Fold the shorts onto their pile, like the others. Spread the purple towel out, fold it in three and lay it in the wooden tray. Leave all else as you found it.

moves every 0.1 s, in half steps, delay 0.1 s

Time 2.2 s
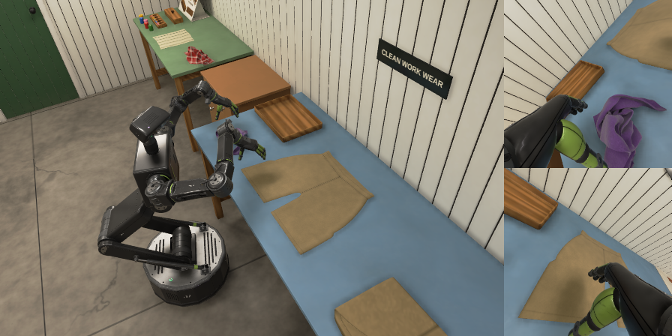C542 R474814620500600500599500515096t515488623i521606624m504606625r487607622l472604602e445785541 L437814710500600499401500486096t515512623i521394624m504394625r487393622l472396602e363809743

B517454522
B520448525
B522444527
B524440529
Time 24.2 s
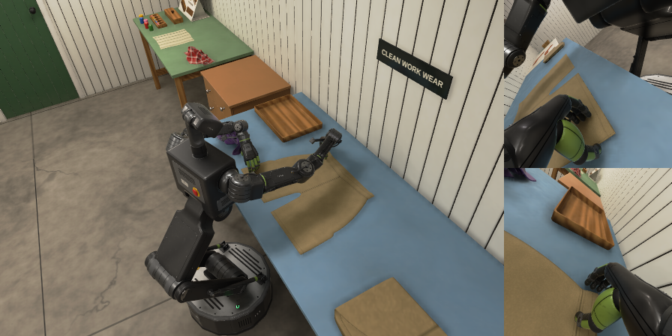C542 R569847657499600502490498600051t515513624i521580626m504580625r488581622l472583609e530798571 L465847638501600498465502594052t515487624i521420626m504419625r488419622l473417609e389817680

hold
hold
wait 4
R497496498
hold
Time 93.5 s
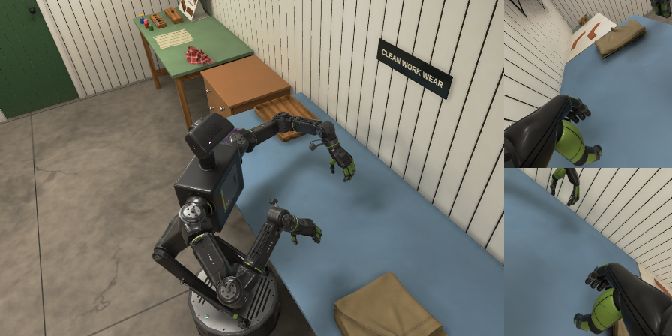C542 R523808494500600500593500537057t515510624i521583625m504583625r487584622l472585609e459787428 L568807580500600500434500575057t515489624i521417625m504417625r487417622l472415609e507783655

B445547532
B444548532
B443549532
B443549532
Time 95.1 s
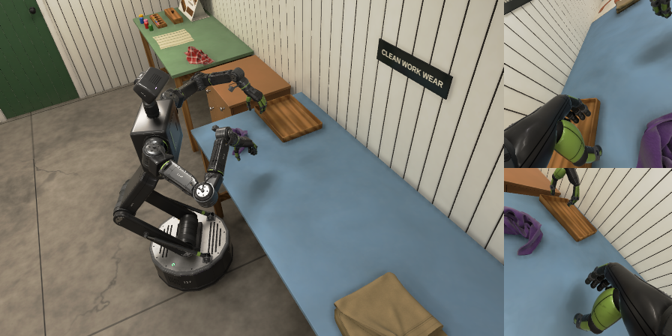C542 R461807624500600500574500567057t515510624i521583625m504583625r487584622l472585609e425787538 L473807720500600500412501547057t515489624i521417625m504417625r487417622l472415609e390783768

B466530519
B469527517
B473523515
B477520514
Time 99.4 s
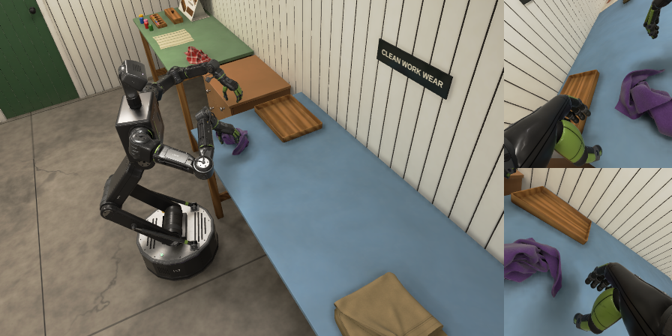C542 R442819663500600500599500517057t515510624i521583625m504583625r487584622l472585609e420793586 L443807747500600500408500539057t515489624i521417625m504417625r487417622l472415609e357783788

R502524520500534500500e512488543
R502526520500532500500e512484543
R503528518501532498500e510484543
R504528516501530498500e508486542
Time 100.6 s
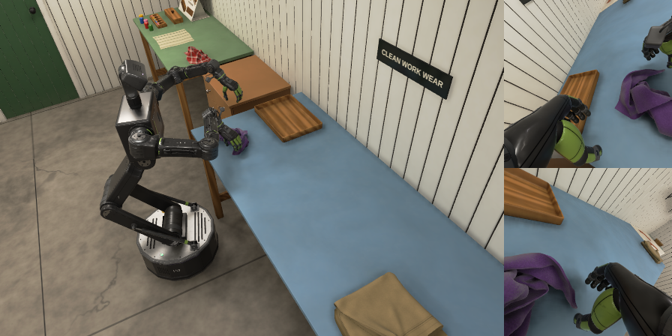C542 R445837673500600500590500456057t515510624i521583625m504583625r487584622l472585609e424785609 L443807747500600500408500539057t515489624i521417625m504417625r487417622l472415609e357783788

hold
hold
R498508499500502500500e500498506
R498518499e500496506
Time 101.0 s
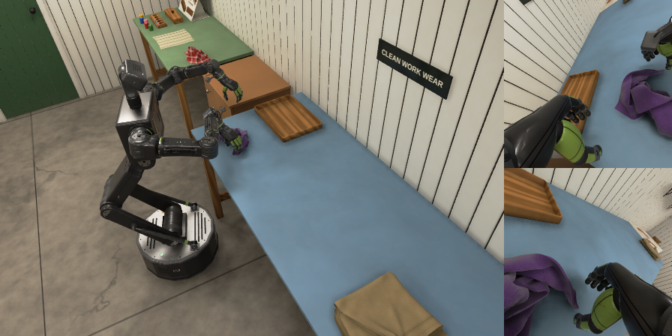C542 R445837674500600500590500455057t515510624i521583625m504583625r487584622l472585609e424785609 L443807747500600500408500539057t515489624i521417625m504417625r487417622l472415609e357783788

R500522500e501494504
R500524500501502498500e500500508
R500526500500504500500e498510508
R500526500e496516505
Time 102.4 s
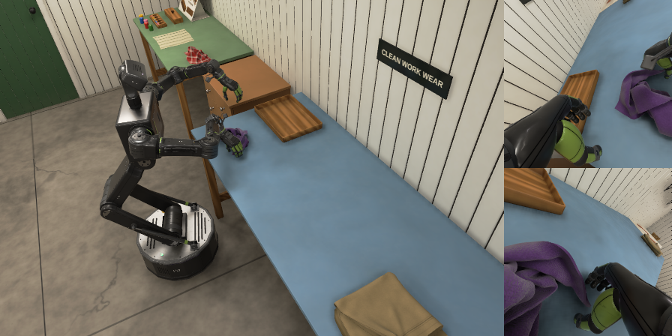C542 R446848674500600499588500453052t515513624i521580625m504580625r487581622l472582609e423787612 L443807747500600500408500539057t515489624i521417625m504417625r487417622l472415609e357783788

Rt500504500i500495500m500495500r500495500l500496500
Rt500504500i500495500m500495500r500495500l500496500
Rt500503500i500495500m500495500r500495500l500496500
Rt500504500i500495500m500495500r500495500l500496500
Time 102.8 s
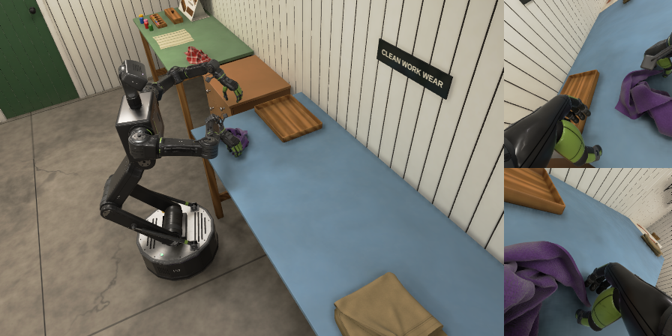C542 R446848674500600499588500453040t515519624i521574625m504574625r487575622l472577609e423787612 L443807747500600500408500539057t515489624i521417625m504417625r487417622l472415609e357783788

Rt500504500i500495500m500495500r500495500l500496500
Rt500504500i500495500m500495500r500495500l500496500
Rt500504500i500495500m500495500r500495500l500495500
Rt500504500i500495500m500495500r500495500l500495500
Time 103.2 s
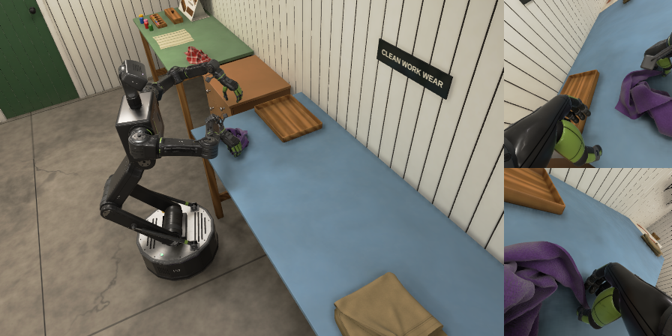C542 R446848674500600499588500453029t515523624i521568625m504567625r487568622l472572609e423787612 L443807747500600500408500539057t515489624i521417625m504417625r487417622l472415609e357783788

Rt500504500i500495500m500495500r500495500l500495500
Rt500504500i500495500m500495500r500495500l500495500
Rt499505500i500495500m500495500r500495500l500494500
Rt499505500i500494500m500495500r500495500l500494500
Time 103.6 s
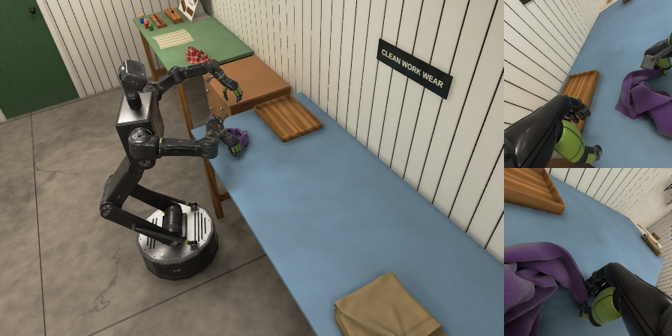C542 R446848674500600499588500453018t516528624i521561626m504561625r487562622l472566609e423787612 L443807747500600500408500539057t515489624i521417625m504417625r487417622l472415609e357783788

Rt500505500i500494500m500495500r500495500l501494500
Rt500505500i500494500m500495500r500494500l501494500
Rt500505500i500494500m500495500r500494500l500494500
Rt500505500i500493499m500495500r500494500l500494500
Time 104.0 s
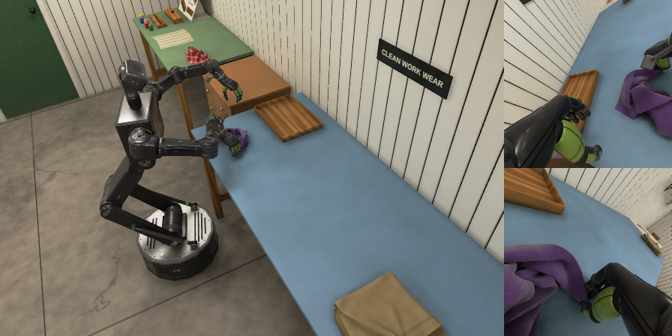C542 R446848674500600499588500453006t515534625i521555626m504555626r487555622l473558610e423787612 L443807747500600500408500539057t515489624i521417625m504417625r487417622l472415609e357783788

Rt500506500i500493499m500495500r500494500l500494500
Rt500506499i500494498m500494499r500495500l500494500
Rt500505499i500497499m500497499
Rt502516495i499491497m500495497
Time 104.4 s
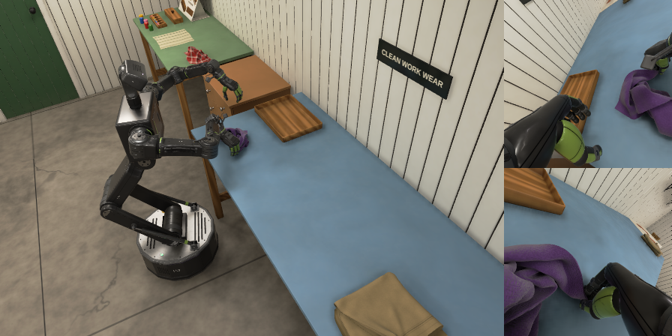C542 R446848674500600499588500453001t515535626i522550626m504551627r487548622l472550610e423787612 L443807747500600500408500539057t515489624i521417625m504417625r487417622l472415609e357783788

Rt503528489i498486494m501492496
Rt504536483i497481491m501489494
hold
hold
Rt504533484
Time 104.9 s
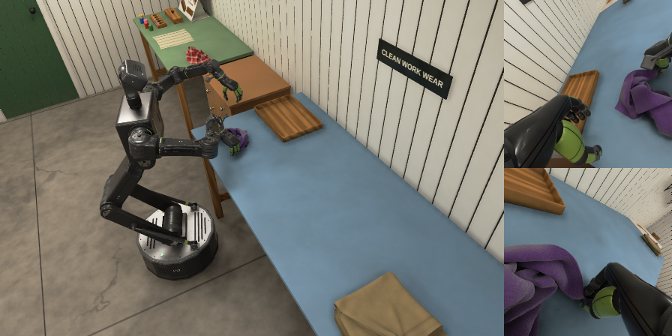C542 R446848674500600499588500453000t515539625i522550626m503549625r487547622l472549610e423787612 L443807747500600500408500539057t515489624i521417625m504417625r487417622l472415609e357783788

hold
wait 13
R501494496500492500500 L504498495500496500500t500494500i500505500m500505500r500505500l500505500
R502488494500484500500 L509500492500492500500
R505484491501478498500 L512504489500490500500t500494500i500505500m500505500r500505500l500505500
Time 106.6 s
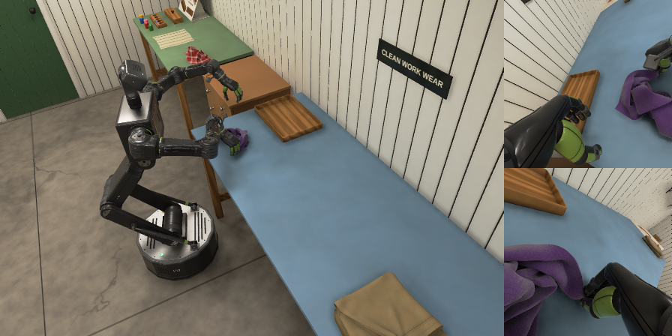C542 R446847674500600499591500458000t515539625i522550626m503549625r487547622l472549610e423786610 L445808746500600500407500537049t515485624i521421625m504421625r487420622l472419609e358784787

R505484491502476501500 L512506487500488500500t500498500i500501500m500501500r500503500
R505482491500474500500 L513510485501488498500t500491499i500504500m500502500
R505480491500472500500 L515512484502486499500t500497500i500501500m500501500
R505482491500470500500 L515514484502486501500t501492499i500505500m500503500
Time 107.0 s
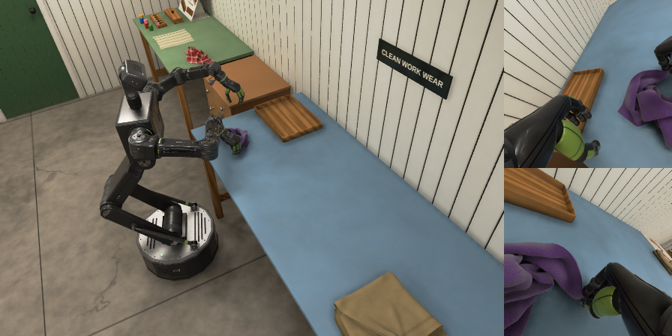C542 R447843672500600500597500476000t515539624i522550626m503549625r487547622l472549610e424783603 L448810744501600500404500528039t515478624i521425625m504423625r487423622l472421609e361785786

R505482489500468500500 L517516480500486500500t500504500i500499500m500501500
R505482489500468500500 L515520477500484500500t500505500
R507482492502468501500e499480462 L516522476500482500500t500506501
R507482492502470501500e498478464 L516524476500478500500t500502501
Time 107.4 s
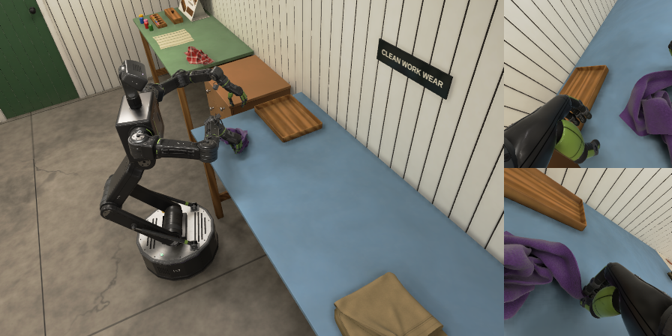C542 R449840671500600500600500500000t515540624i522550626m503549625r487547622l472549610e424779595 L452815739500600500401500516043t515482624i521424625m504424625r487423622l472421609e366788783

R505482491500472500500 L517528472501476502500
R503484490500474500500 L516530469501474502500
R505484491501474498500 L516532469502474501500
R505486491500476500500 L515536471500476500500
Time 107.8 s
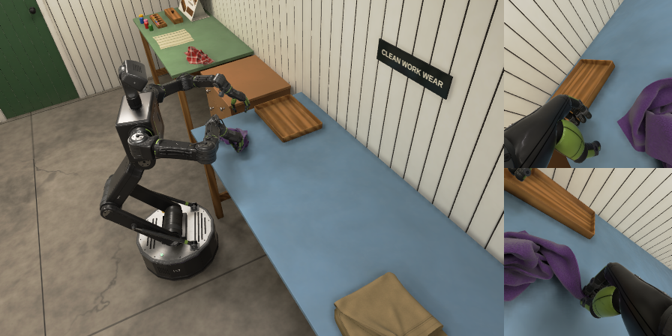C542 R450837669500600500598500520000t515540624i522550626m503549625r487547622l472549610e423776589 L455822733498600500400498497043t515482624i521424625m504424625r487423622l472421609e372792778

R504486493500476500500 L515538471499476502500
R504486493502478501500 L513538471499478502500
R504488495502480501500 L513534471502480501500
R504490495500482500500 L512532474502482501500
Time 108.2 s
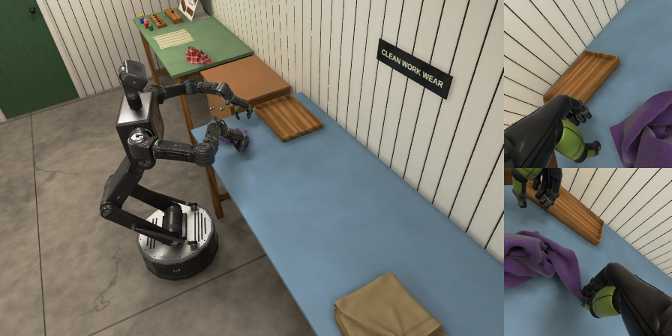C542 R452835668500600500593500536000t515540624i522550626m503549625r487547622l472549610e422774583 L459830727497600499402497481043t515482624i521424625m504424625r487423622l472421609e378797772

R502490494500484500500 L509528478500484500500
R501494496501490498500 L502518486500490500500
L500504494
hold
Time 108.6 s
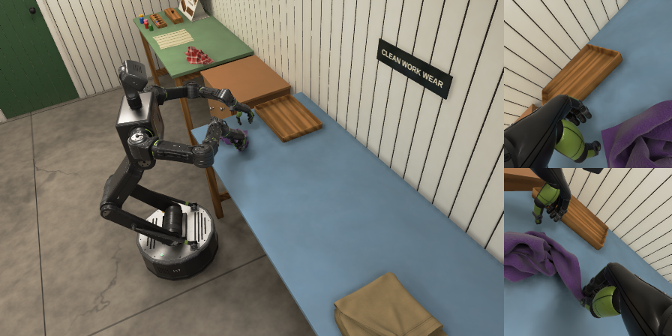C542 R452834668501600500590499543000t514540624i522550626m503549625r487547622l472549610e422774581 L460834724497600499404497473043t515482624i521424625m504424625r487423622l472421609e381800769

hold
hold
hold
L500496500
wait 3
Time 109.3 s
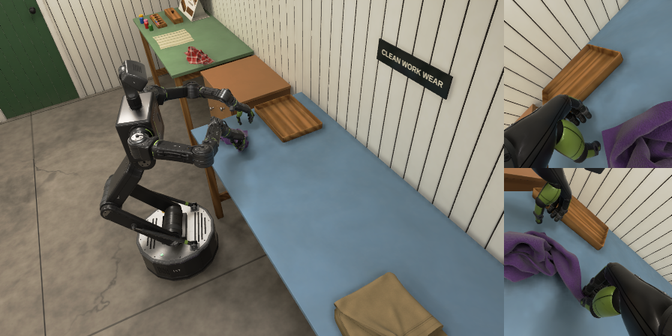C542 R452834668501600500590499543000t514540624i522550626m503549625r487547622l472549610e422774582 L461834725497600499404497473043t515482624i521424625m504424625r487423622l472421609e381800769

L496508499
L496518499500498500500
L498524499e499504498
L499526498500498500500
L496528499
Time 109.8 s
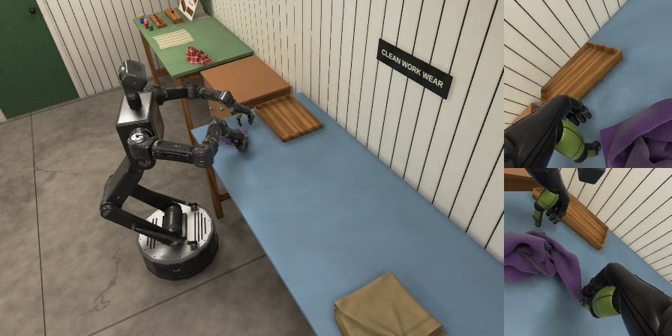C542 R452834668501600500590499543000t514540624i522550626m503549625r487547622l472549610e422774582 L460838725497600499404497472043t515482624i521424625m504424625r487423622l472421609e380801769

L497530497500498500500
L498524499500496500500
L497520497
L497510497
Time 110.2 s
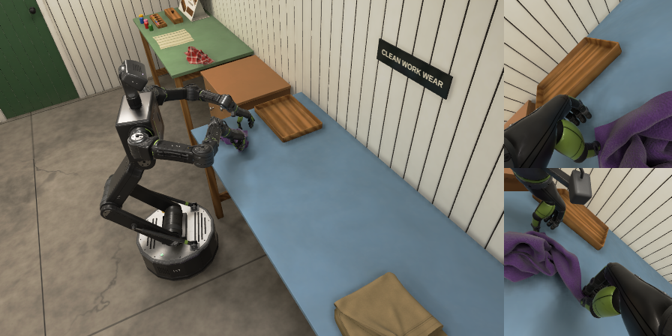C542 R452834668501600500590499543000t514540624i522550626m503549625r487547622l472549610e422774582 L460845725496600499405496470043t515482624i521424625m504424625r487423622l472421609e379804768

L499502498
hold
hold
L498500499
L498504499
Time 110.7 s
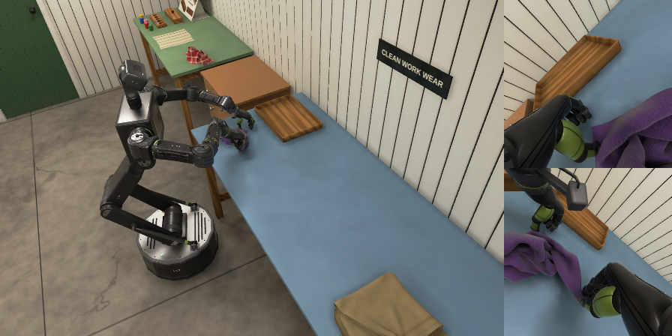C542 R452834668501600500590499543000t514540624i522550626m503549625r487547622l472549610e422774582 L460846725497600499405496470043t515482624i521424625m504424625r487423622l472421609e379804768

L498508499
L499508498
L499506498
L498506499
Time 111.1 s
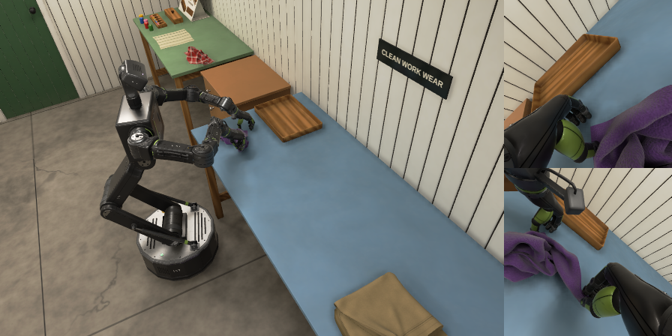C542 R452834668501600500590499543000t514540624i522550626m503549625r487547622l472549610e422774582 L460848724497600499405496470043t515482624i521424625m504424625r487423622l472421609e379805768

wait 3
L498502499
L498504499t499501500
hold
hold
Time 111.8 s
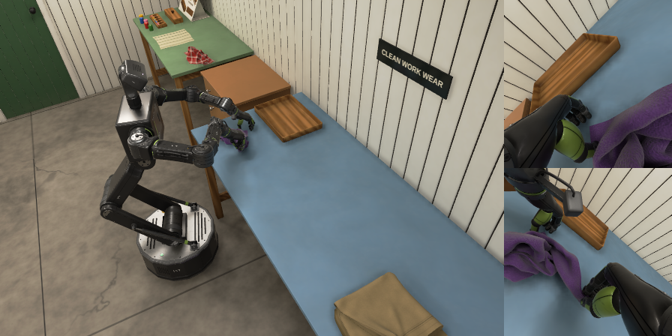C542 R452834668501600500590499543000t514540624i522550626m503549625r487547622l472549610e422774582 L460848725497600499405496470043t515483624i521424625m504424625r487423622l472421609e379805768

Lt500495500i500504500m500504500r500505500l501505500
hold
Lm500504500r500505500l500505500
Lt500495500i500504500m500504500r500505500l500505500
L498504499t500495500m500504501r500505500l500505500
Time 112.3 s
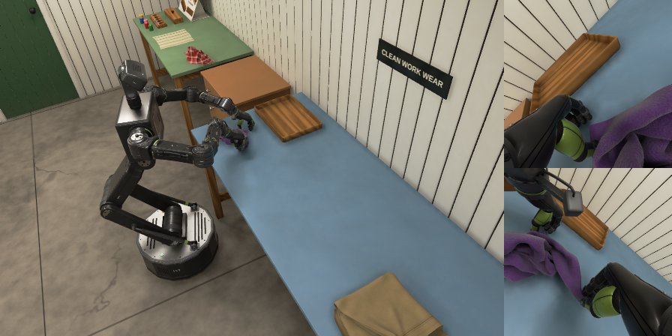C542 R452834668501600500590499543000t514540624i522550626m503549625r487547622l472549610e422774582 L460848725496600499405496470037t515481625i521427625m504429625r487429622l472427609e379805768

Lt500494499i500504500m500504500r500505500l500505500
Lt500494500i500504501m500505500r500505500l500505500
Lt500494500m500505500r500505500l500505500
Lt500495500i500505500m500505500r500505500l500505500
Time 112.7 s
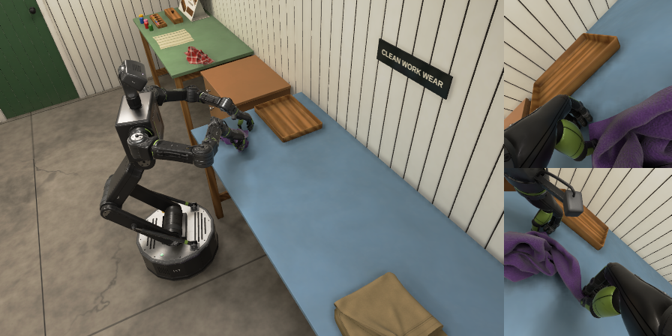C542 R452834668501600500590499543000t514540624i522550626m503549625r487547622l472549610e422774582 L460848724497600499405496470028t515477625i521432626m504434625r487436622l472434609e379805768

Lt500494500i500507500m500505500r500505500l500505500
Lt501493500i500507500m500505500r500505500l500505500
Lt501493500i500507500m500505500r500505500l500505500
Lt501492500i500507500m500505500r500505500l500505500
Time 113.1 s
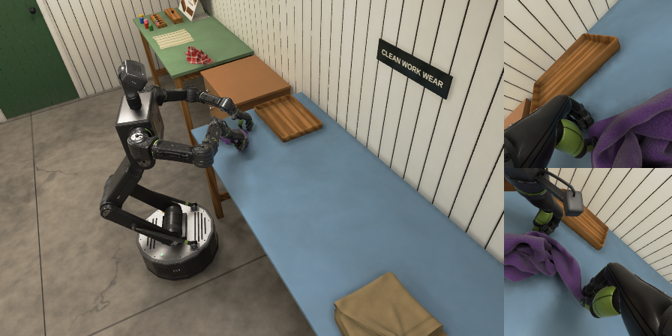C542 R452834668501600500590499543000t514540624i522550626m503549625r487547622l472549610e422774582 L460848724497600498405496470018t514473625i521439626m504441626r487442622l472440609e379805768

Lt501497499i500507499m500505500r500505500l500505500
Li500507499m500505500r500505500l500505500
Li500507499m500506500r500506500l500506500
Lm500506500r500506500l500505500
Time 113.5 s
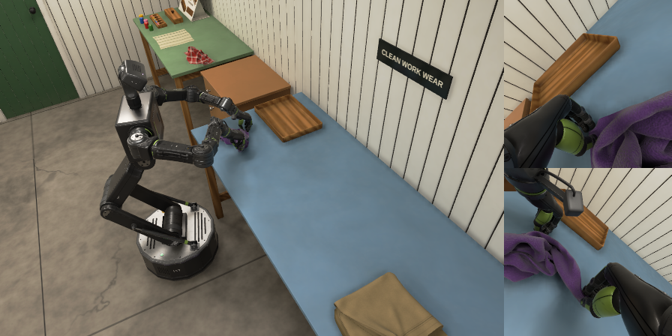C542 R452834668501600500590499543000t514540624i522550626m503549625r487547622l472549610e422774582 L460848724496600499405496470009t515471625i521447625m504447626r487448622l472447609e379805768

Li500505499m500506500
Lt501490498i500503499m500502499
Lt502478494i499509496m500504497
Lt504468488i498514494m501506496
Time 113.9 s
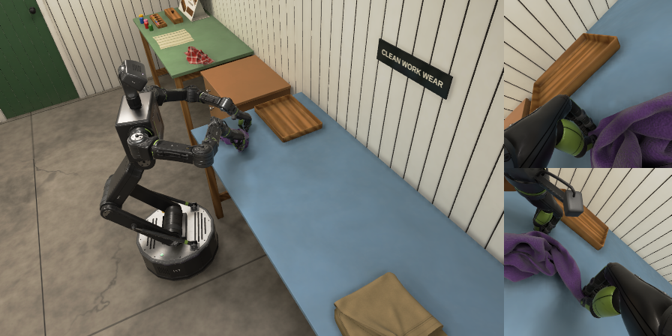C542 R452834668501600500590499543000t514540624i522550626m503549625r487547622l472549610e422774582 L460848724496600499405496470002t514469624i521452625m504452625r487453622l472451609e379805768

Lt504468486i498516492m501508495
Lt504468486
Lt504468486i497516492m501509495
Lm501509496
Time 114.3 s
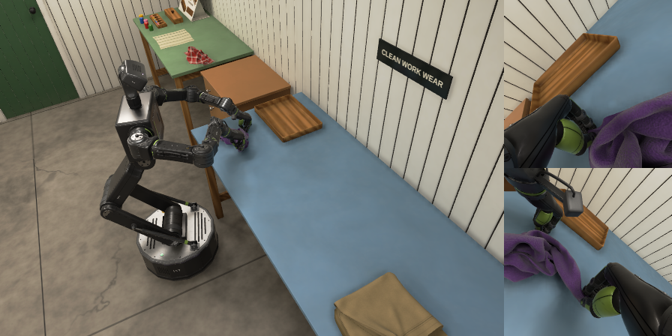C542 R452834668501600500590499543000t514540624i522550626m503549625r487547622l472549610e422774582 L460849725497600499405496470000t515465624i521451625m504453625r487453622l472451609e379805768

hold
hold
hold
hold
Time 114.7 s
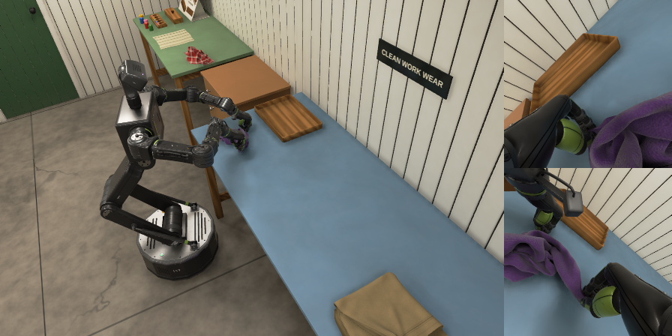C542 R452834668501600500590499543000t514540624i522550626m503549625r487547622l472549610e422774582 L460848725497600499405496470000t515465624i521451625m506453625r487453622l472451609e379805768

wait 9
R499490496 L496486499503502497500
R500482494501502498500 L496468499504504495500
R498474491504502495500 L499454498502506492500
R499470489504502495500e498482487 L497446495500506492500
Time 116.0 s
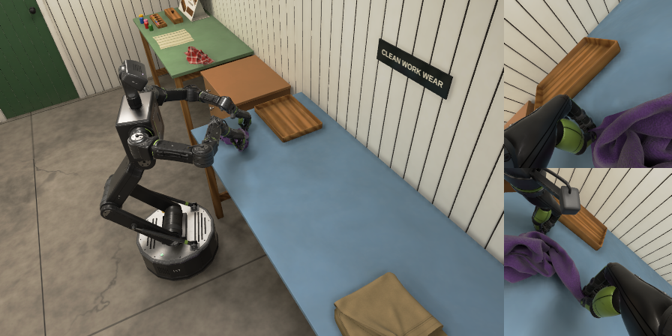C542 R452831667502600501591497542000t514540624i522550626m503549625r487547622l472549610e421773580 L460843725500600500404500473000t515465624i521451625m506453625r487453622l472451609e378804769

R502468486502504494500 L497442495502506492500
R502466486502504494500 L497440495502508492500t504469486e503476511
R502462486504504493500 L498440493503508490500e503474511
R503458484504504493500 L498438493503508490500
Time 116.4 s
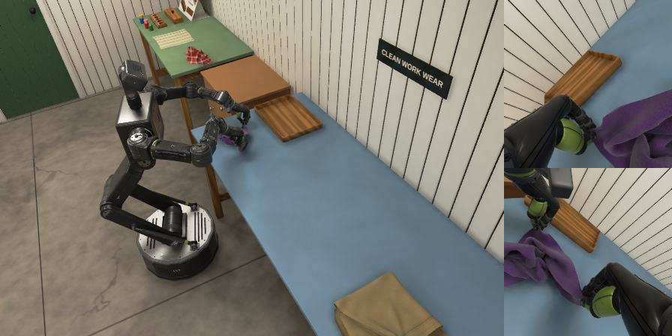C542 R453824664507600503592492539000t514540624i522550626m503549625r487547622l472549610e420769577 L460831724506600502403507478000t515465624i521451625m506453625r487453622l472451609e379799771

R504456480502504492500 L497436491501508490500i498518491
R506452479503504490500 L494434486501508490500
R507446477503504490500 L492432479501508490500
R508442475503504490500 L489432474501510490500
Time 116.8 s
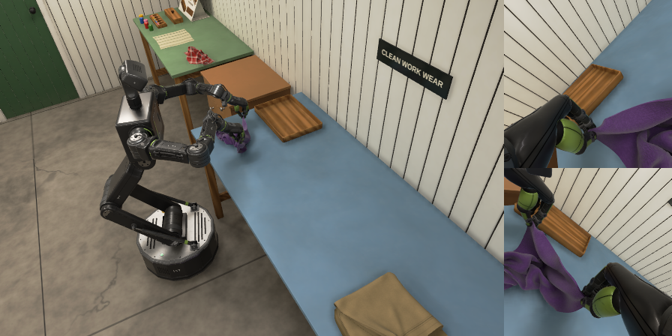C542 R455814660513599505592486536000t515540624i522550626m503549625r487547622l472549610e418765573 L459818721514599502402514484000t515465624i521451625m506453625r487453622l472451609e380795772

R511438472505504489500e485474474 L488432471502510488500
R511438472505504489500e483470474 L486432471502508488500
R508436473503504489500 L486432469501508490500
R508438473503504490500 L488432471501510490500
